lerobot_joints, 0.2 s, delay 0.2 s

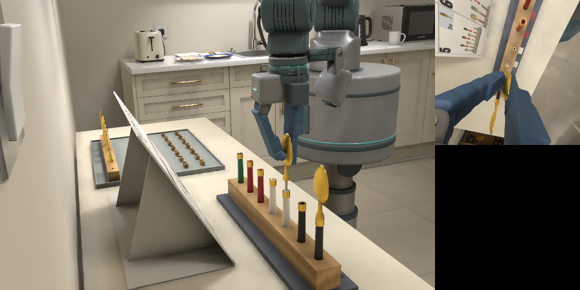R joints -51 53 73 0 53 -39, 457 530 190, 0 0 -100, -100 -1 0, 8. Torso joints 275. Base. Camera 787 1184 444, -28 -91 -30, -95 31 -4
{"j1.pos": -51.2, "j2.pos": 53.4, "j3.pos": 72.9, "j4.pos": -0.2, "j5.pos": 53.2, "j6.pos": -39.4, "grip.pos": 9, "t1.pos": 275.2, "forward.pos": 0.0, "left.pos": 0.0, "turn_left.pos": 0.0}

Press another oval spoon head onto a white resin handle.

{"j1.pos": -51.2, "j2.pos": 53.7, "j3.pos": 72.9, "j4.pos": -0.2, "j5.pos": 52.9, "j6.pos": -39.4, "grip.pos": 0, "t1.pos": 275.3, "forward.pos": 0.0, "left.pos": 0.1, "turn_left.pos": 0.0}
